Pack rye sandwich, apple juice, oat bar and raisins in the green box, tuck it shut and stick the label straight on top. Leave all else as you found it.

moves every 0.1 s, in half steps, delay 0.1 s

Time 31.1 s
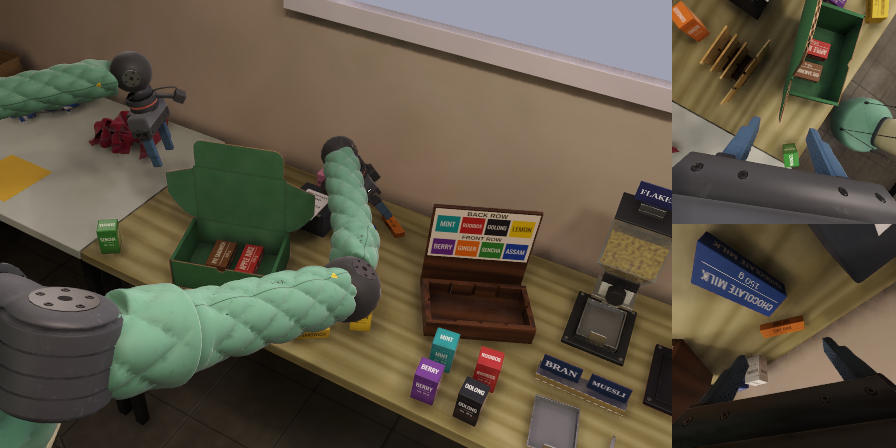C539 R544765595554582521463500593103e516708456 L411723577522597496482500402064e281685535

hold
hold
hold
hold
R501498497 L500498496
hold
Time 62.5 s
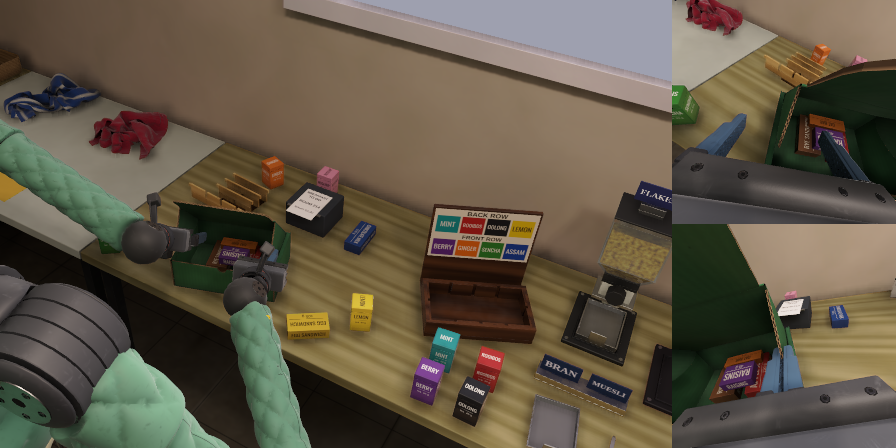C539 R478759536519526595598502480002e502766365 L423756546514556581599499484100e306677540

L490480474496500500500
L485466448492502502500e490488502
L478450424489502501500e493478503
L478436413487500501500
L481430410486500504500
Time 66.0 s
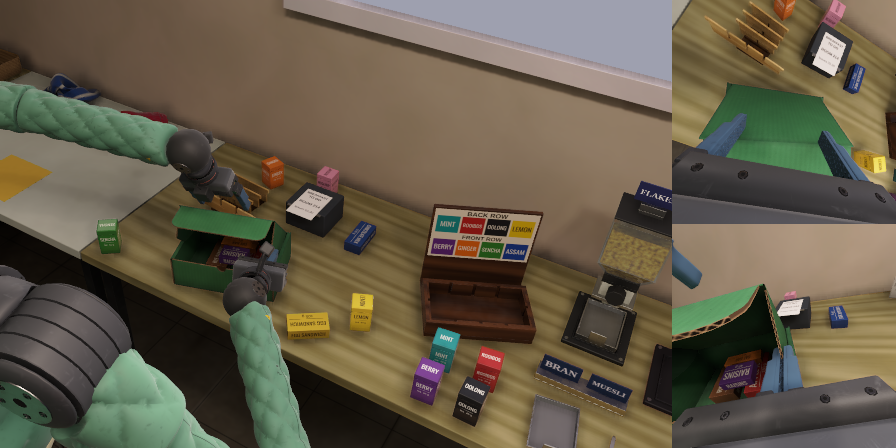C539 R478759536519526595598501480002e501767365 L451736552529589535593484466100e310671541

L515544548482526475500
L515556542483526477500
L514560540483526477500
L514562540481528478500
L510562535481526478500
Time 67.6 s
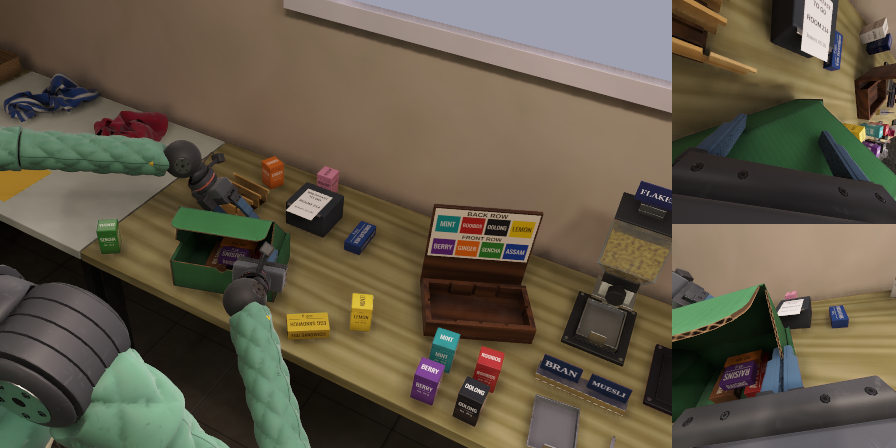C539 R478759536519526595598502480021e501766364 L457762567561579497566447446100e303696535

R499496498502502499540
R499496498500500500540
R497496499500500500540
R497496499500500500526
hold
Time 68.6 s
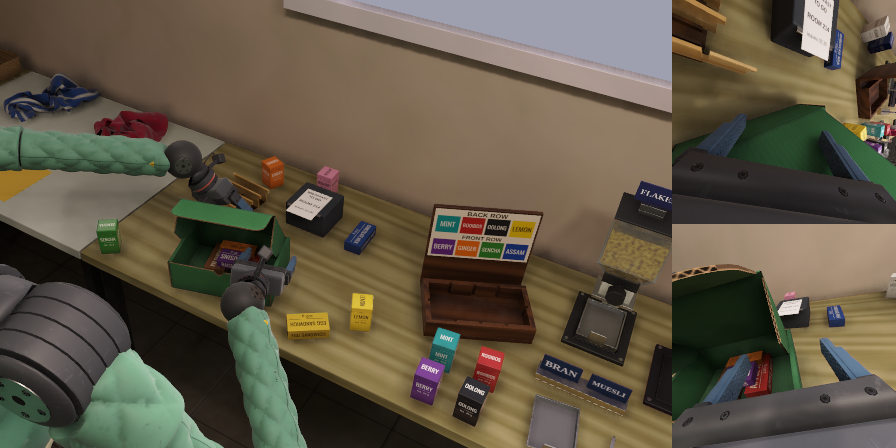C539 R476757528519527594598502480096e503764356 L457762567561579497566448446100e303696535

R462464412473498504500
R449444437469498503500
R441426476469498503500
R437412511469498505500
R435406525472498506500e498502659
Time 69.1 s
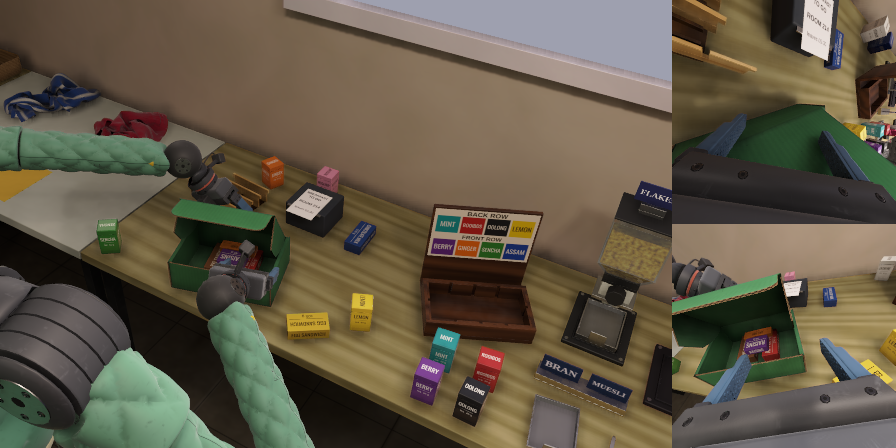C539 R466745513517549586598501480096e512759365 L457762567561580497566448446100e303696535

R434404528472500506500e485500670
R434408528471498504500
R442428542471498504500
R459470569471498504500
R479510574475500503500
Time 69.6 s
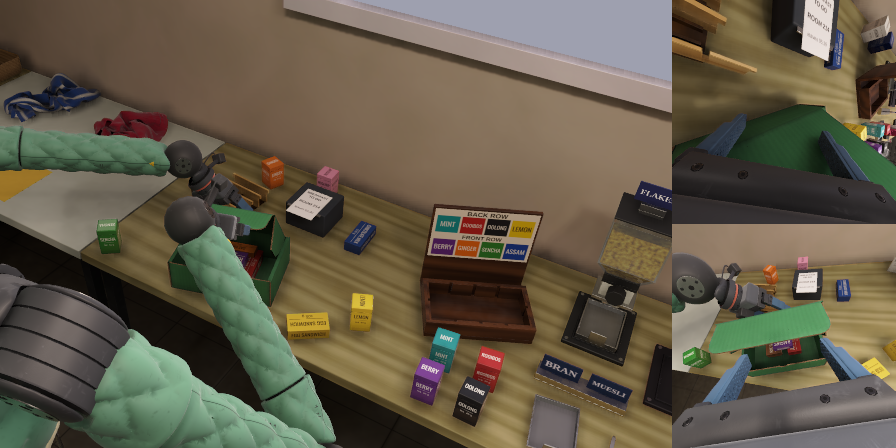C539 R451725522513569571598500481096e505758405 L457762567561580497566448446100e304696535

R489532547484500503500
R494540511
R498540490504500500500 L497496495502502499500
R498540486510500498500 L499498494
R497542488512500497500 L500500496504502498500
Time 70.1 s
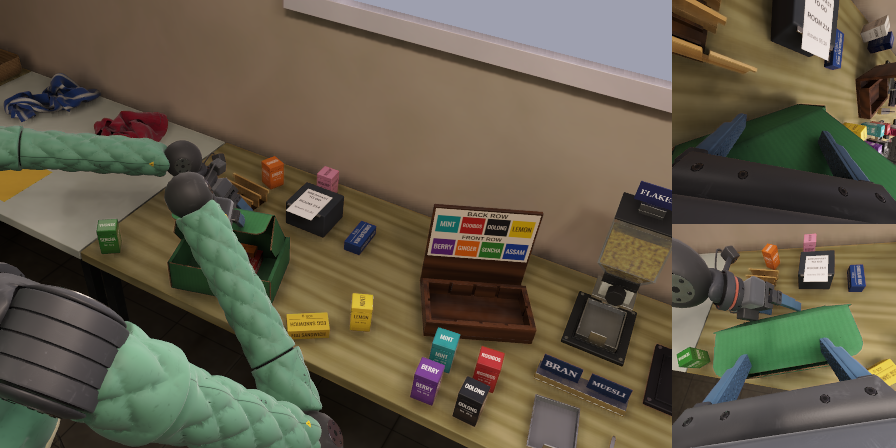C539 R449733530512575565598500481096e502760406 L457762566561579497565448445100e303696535

R498546495512500497500 L499500498505504498500
R498546496511500499500 L499502498
R500544500511500499500 L499502498504504498500
R499546503510500498500 L499500498504504500500
R501546506508500498500 L498498496504504500500
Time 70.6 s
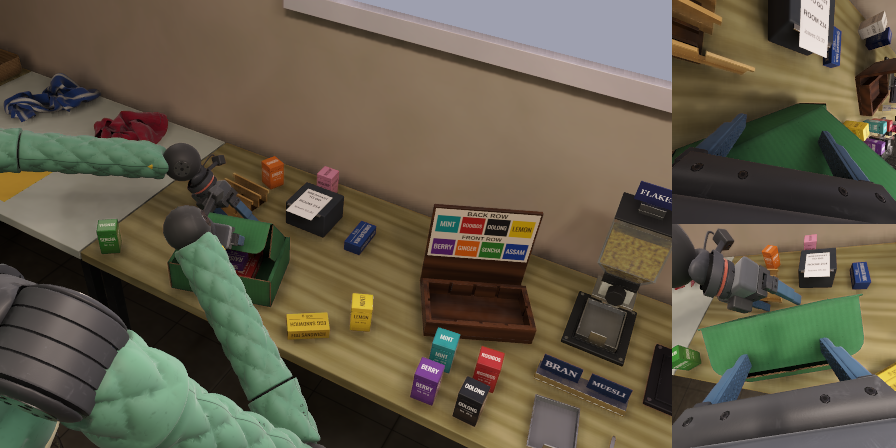C539 R448745529514568572598500481096e501764394 L457763566562579498563449442100e303696535

R499546507508498498500e498508477 L500498496504502500500
R500540509508498498500e499506483 L498502496505504498500
R501534511506500499500e495506489 L498502496505504498500
R501524513504500500500 L498502496504504500500
R501516513 L498502496
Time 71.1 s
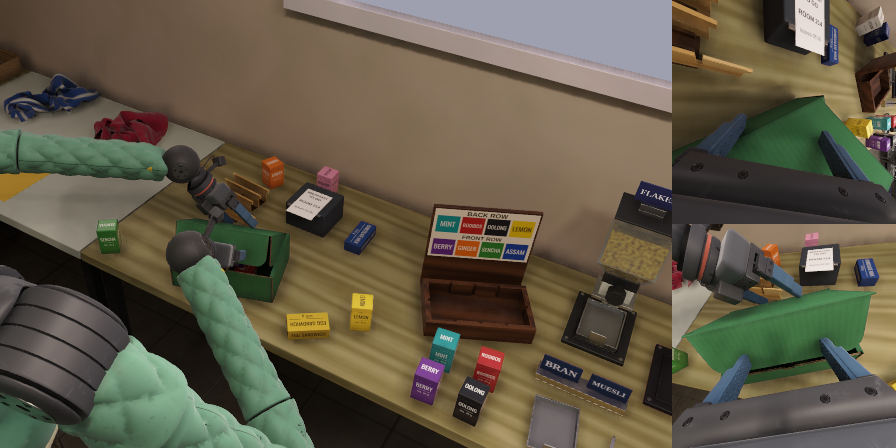C539 R449756531515563576598500481096e501765388 L457764566563578499561451438100e303697535

R500520509506500499500 L498504495505504502500
R500536504513500499500 L498510492512508501500
R498542501513500499500 L500512491516512501500
R500524500 L500512491514510502500
L498510492512508503500
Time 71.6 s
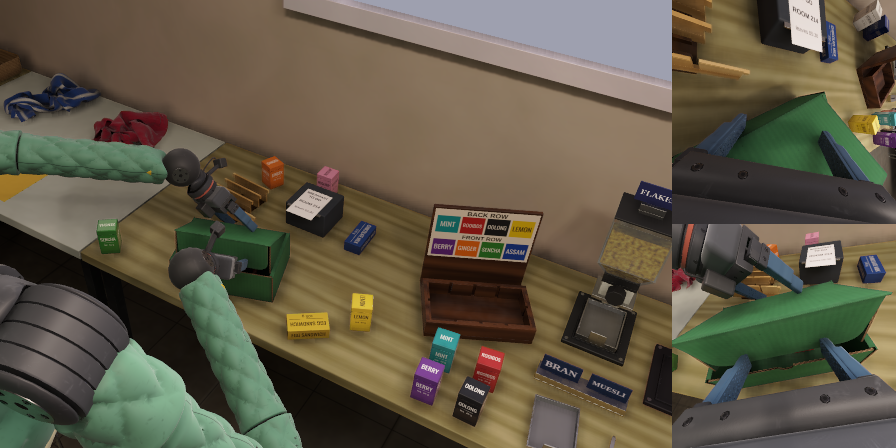C539 R449764533515558580598500481096e498768382 L457765565562578502557456431100e303697535

L498510495511506504500
L498510495
L498508495504502505500
hold
hold
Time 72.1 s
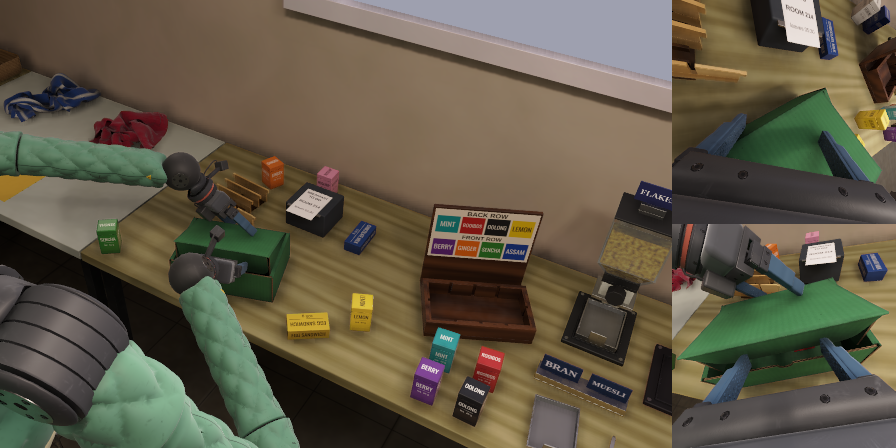C539 R449765532515558580598500481096e498768382 L457766565562579504556460427100e303696535

R495480485
R495464465501498497500
R507452444498496492500
R525452434495490485500e563460474 L498504496503502503500
R549468444490486478500e584442477 L498508496506504504500
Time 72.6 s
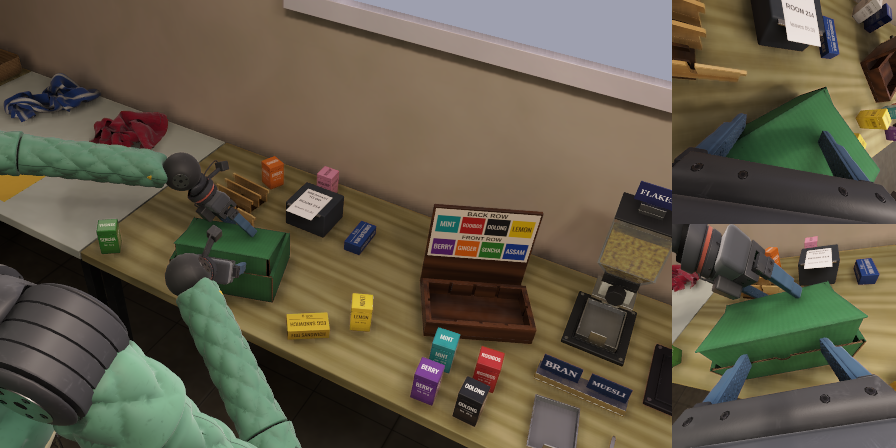C539 R450758524516558580599497483096e505764376 L457766564561579504556461427101e303696535

R567486465488482473500e592430484 L498512496510506507500
R569496488487480471500e581432498 L498514496513506509500
R562498505486480469500e568438513 L497514497514506511500
R550496523486480469500e552446536 L495512498513504509500
R542496538486482469500 L495510498511502510500
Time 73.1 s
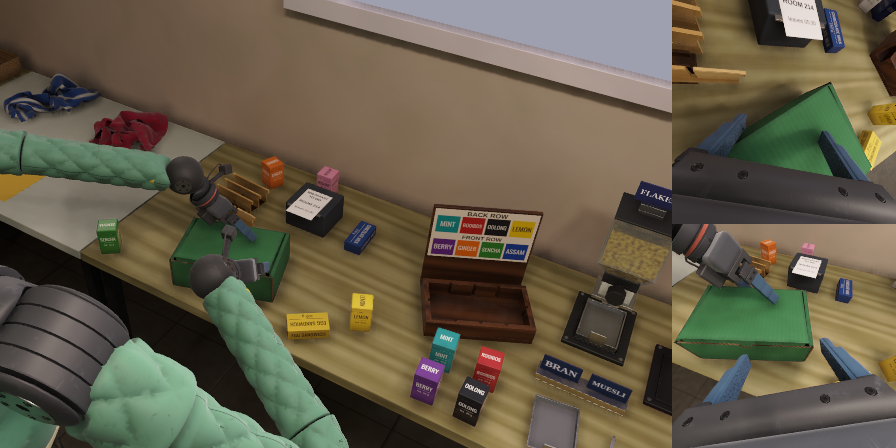C539 R466756519518563576596471501096e524747376 L458769564557582509554471421100e305695536

R533496553486482469500 L495508498509502509500
R529496564486480469500 L495510498
R523496571486480469500 L495512498502500505500
R521496574486480469500 L495508498
R518496578487482471500 L494488496
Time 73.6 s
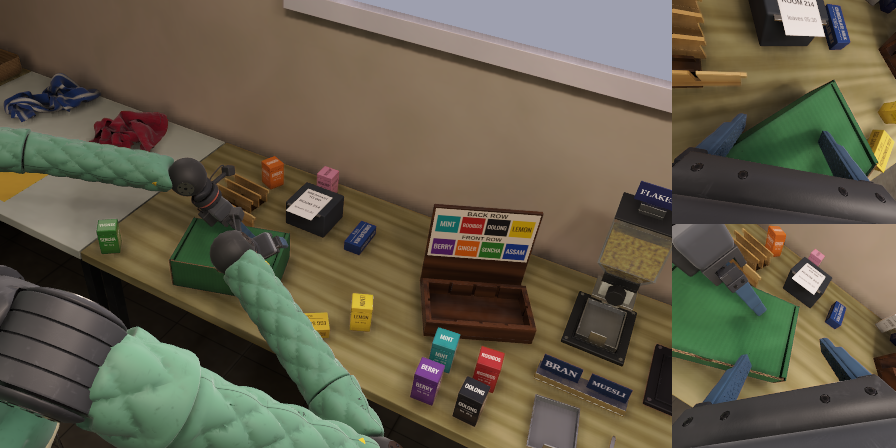C539 R475756535523566572582448522096e529740393 L457769564554583512555476420101e307693536

R519494579487482471500 L491462495504504505500
R518494578486480469500 L475432494508514503500e481456511
R520492577486480469500 L454418490510526502500
R519492575489480470500 L436432490512534501500
R519492579488480468500e489466582 L431448488512538501500
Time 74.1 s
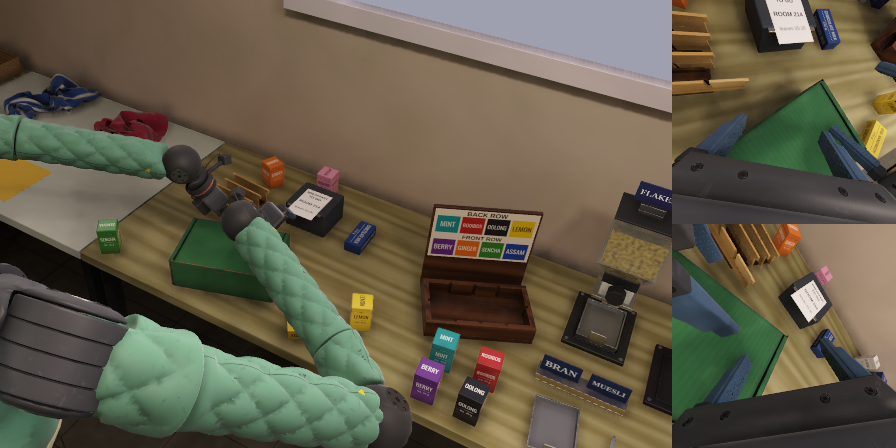C539 R480756556529568568560432542096e528733413 L451757563553584509545481413100e297683538

R520496577486482469500e488466580 L431462488511538499500
R519496575487482471500e483468578 L431462490511538499500
R514498560489484476500 L431462490512538501500
R511494543493488484500 L431458488512540501500
R505494520496494491500 L432462485510538502500
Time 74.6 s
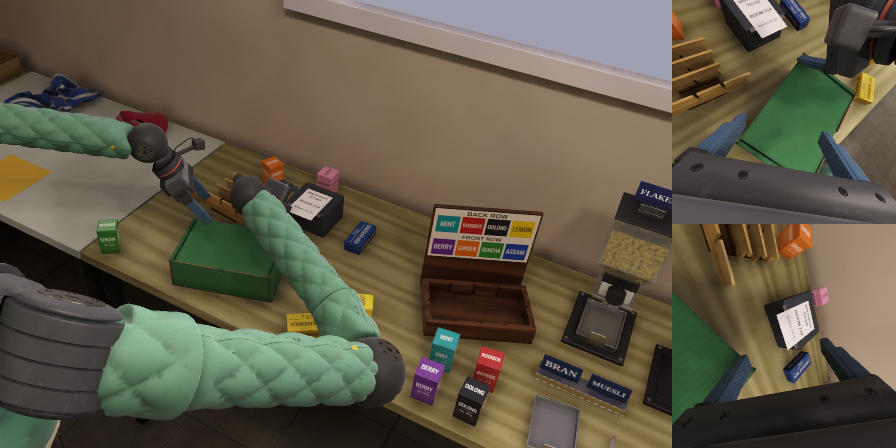C539 R485756574535567565535426558096e526725428 L434747561554584500513492401100e280677536

L430460486511538499500
L432462487511538499500
L435464488510536502500
L448470491508530503500
L460478494507522501500
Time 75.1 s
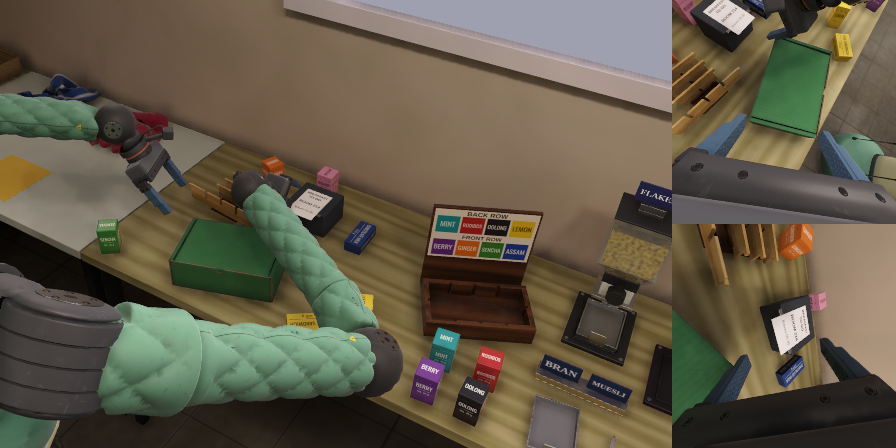C539 R485755576536567565532426559096e526724429 L417738558552585490480501402100e265672532

L480490496
R499498498 L492494497500504500500
L500498496
hold
hold
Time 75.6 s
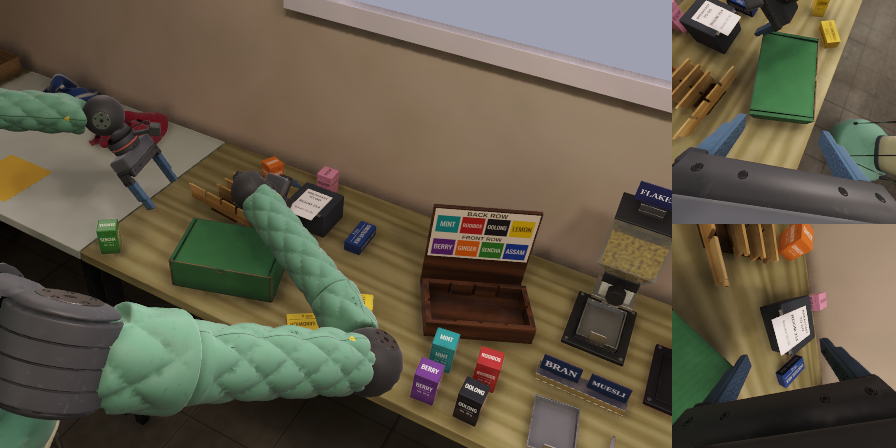C539 R485755576536567565532426559096e526724429 L413736557552585488473503404100e263672532

hold
L501496497
hold
hold
L501498497
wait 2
R507512506500500500466
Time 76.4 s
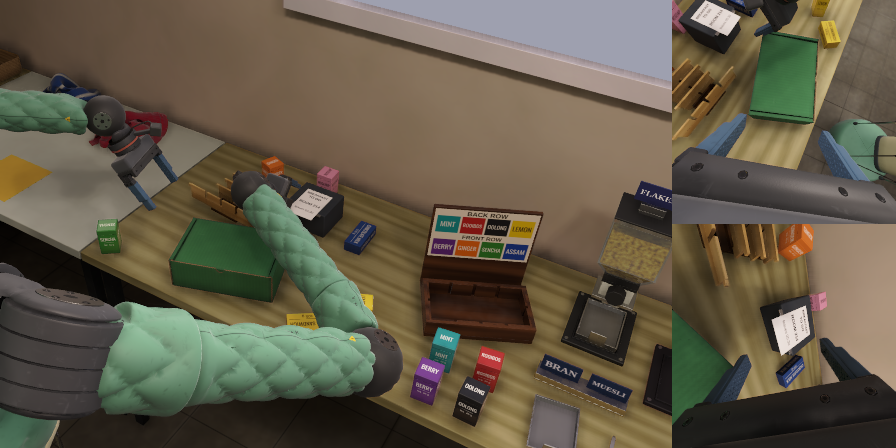C539 R485755576536567565532426559096e526724429 L413736557552585488473503404100e264672532

R514528516
R522544529
R526544537
R525532539
R523512536
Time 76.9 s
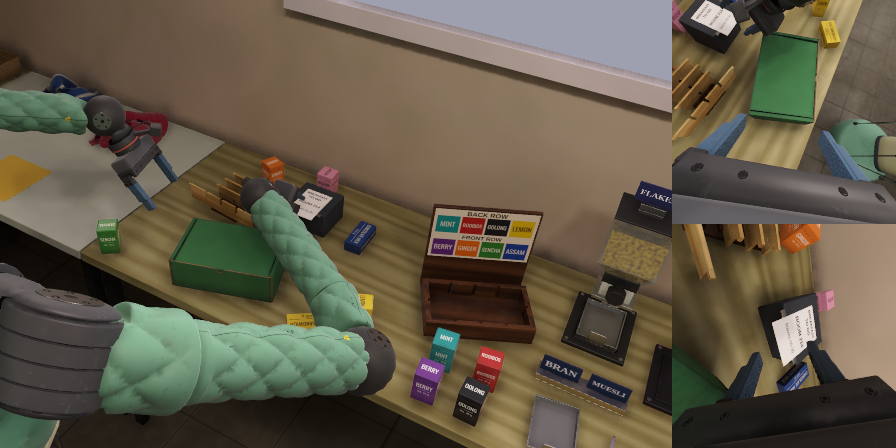C539 R491765584536567565532426559062e522726432 L413736557551585488473503404100e264672532

R519498531
R513496525
R506496513
R503498503
hold
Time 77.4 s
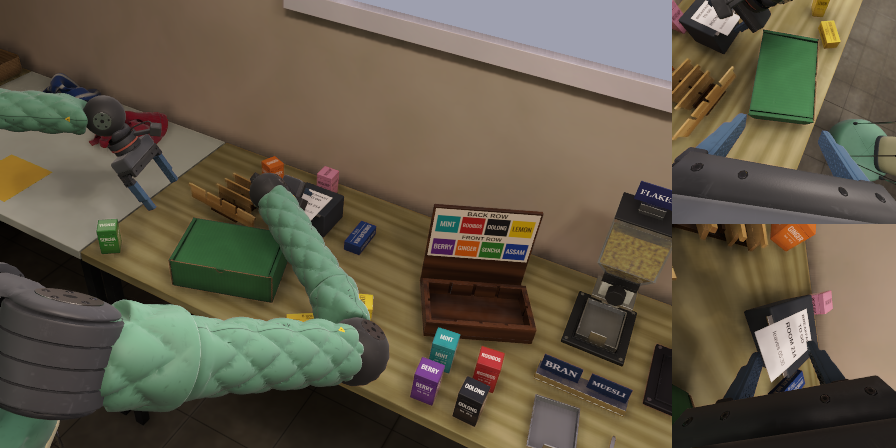C539 R494766590536567565532426559062e520726435 L413736557552585488473503404100e263672532

hold
R499496498502500499460 L499496498500500500493
R499496498502500499460
R499496498500500500460
L501498497500500500493
hold
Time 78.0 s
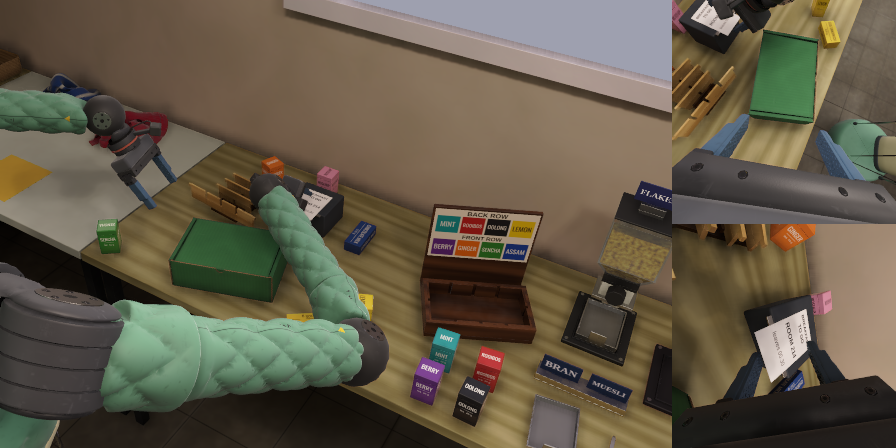C539 R494766590536567565532426559062e520726436 L413736557552585488473503404086e263672532

L501498497500500500493
R501496497501500502460
R502498499503500501468 L499496498502500499493
hold
L498498496500500500493
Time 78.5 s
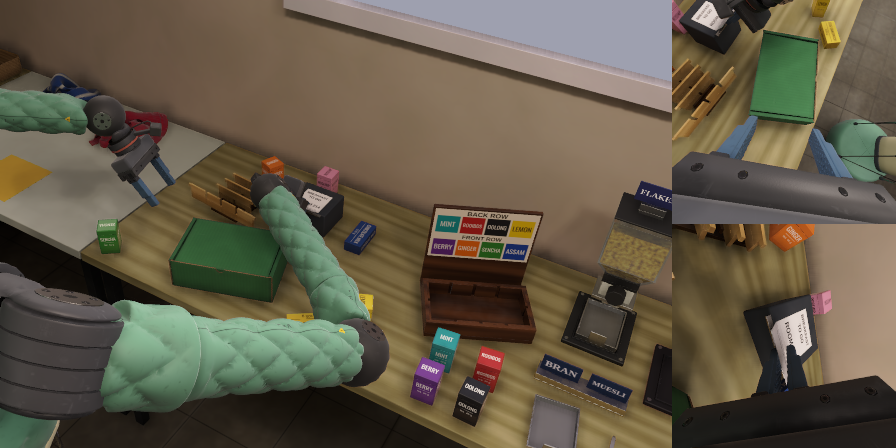C539 R494766590536567566532425558000e520726435 L413736557552585488473503404072e263672532

hold
R499496498 L499498498500500500493
hold
L501496497500500500493
hold
